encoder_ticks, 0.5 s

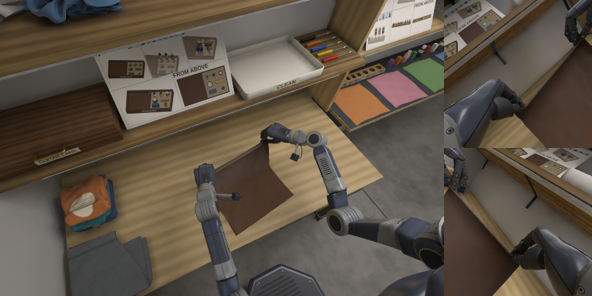R joints -7 37 19 68 37 -58 -54, 684 -118 185, 39 26 -88, 74 49 47, 0, tips 15 43 125, 22 51 126, 7 50 126, -12 47 122, -27 49 109. L joints 31 26 -35 87 31 -45 -16, 635 170 185, 45 -15 -88, -84 27 -47, 0, tips 11 -48 124, 21 -49 125, 2 -55 127, -13 -47 122, -27 -49 110. Torso joints 677. Base. Camera 198 300 1063, 50 -22 -84, -42 -91 -1
1965,2474,2263,2819,2464,1392,1438,0,15,43,125,22,51,126,7,50,126,-12,47,122,-27,49,109,2402,2346,1652,3042,2404,1535,1863,0,11,-48,124,21,-49,125,2,-55,127,-13,-47,122,-27,-49,110,677,0,0,2048

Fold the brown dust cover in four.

1967,2475,2264,2813,2465,1394,1432,0,20,81,103,18,27,114,5,39,119,-13,47,122,-27,49,109,2402,2349,1652,3037,2403,1535,1859,0,21,-86,102,19,-29,115,5,-39,119,-13,-47,122,-27,-49,110,677,0,0,2048
